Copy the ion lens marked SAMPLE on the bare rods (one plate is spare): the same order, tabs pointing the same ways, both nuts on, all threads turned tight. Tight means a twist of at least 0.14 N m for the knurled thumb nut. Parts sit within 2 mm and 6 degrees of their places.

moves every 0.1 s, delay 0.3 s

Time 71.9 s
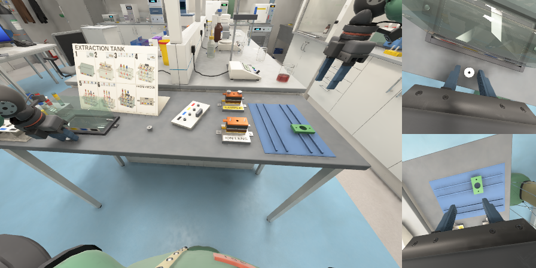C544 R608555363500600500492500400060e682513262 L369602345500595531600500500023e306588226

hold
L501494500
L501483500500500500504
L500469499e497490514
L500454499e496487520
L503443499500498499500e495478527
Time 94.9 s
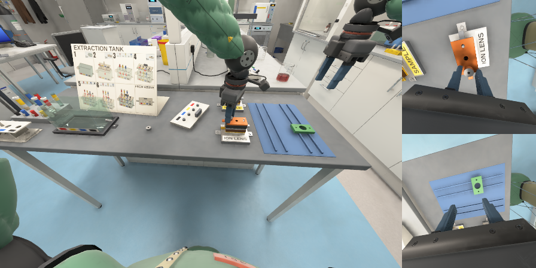C544 R607555363500600500492500400060e680513261 L527584352500600500451500413031e427454323

hold
L498499499500503500483
L499499499500509500500
L499499499500527500500
L498499498500546500500
L498499498500557500500
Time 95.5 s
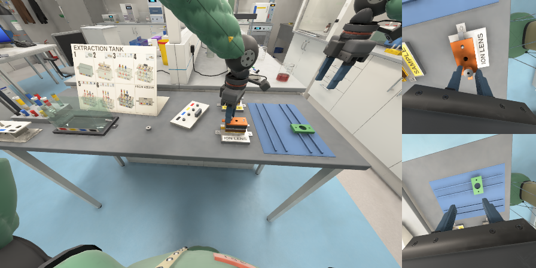C544 R607555363500600500492500400060e680513261 L527584352500600500446500416020e427455324

L498499498500560500493
L499499498500560500504e481538531
L499499498499559500500
L499499498499559500500e486537527
L499499498499559500500
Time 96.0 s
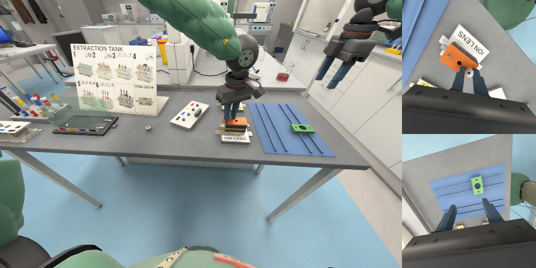C544 R607555362500600500492500400060e680513261 L527584352500600501400500493019e415470337

L499499498500559499500e489535523
L499499498500560499500
L498499498499558500500
L498499498499559500500e494534518
L499499498499559500500
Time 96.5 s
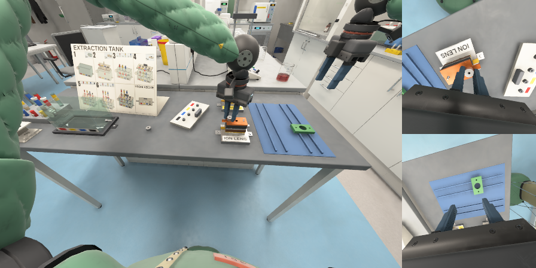C544 R607555362500600500492500400060e680513261 L527584352500600501436500577020e407486347

L499499498500559500500e497530515
L499499498500559500500
L499499497500559500500e498528513
L499499497499560500500
L499499497499560500500e499527512
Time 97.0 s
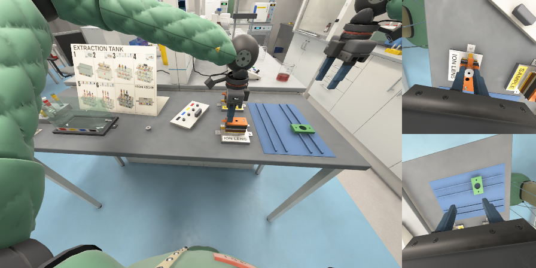C544 R607555362500600500492500400060e680513261 L527584352500600501544500590020e403500354

L499499497499558500500
L499499497500558500500e500526510
L498499497500559500500
L498499497499560500500e501525509
L498499497499560500500
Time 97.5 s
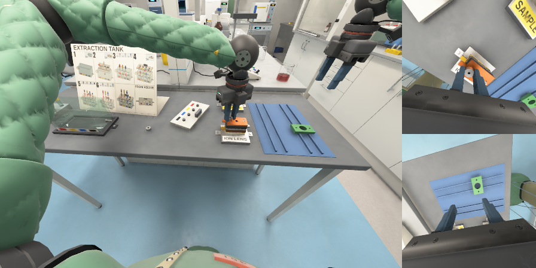C544 R607555362500600500492500400060e680513260 L527584352500600500598500518020e402512359

L498499497499559500500e503523508
L498499497500559501500
L498499497500556501500e504521507
L498499497500536500500
L498499497499514500500
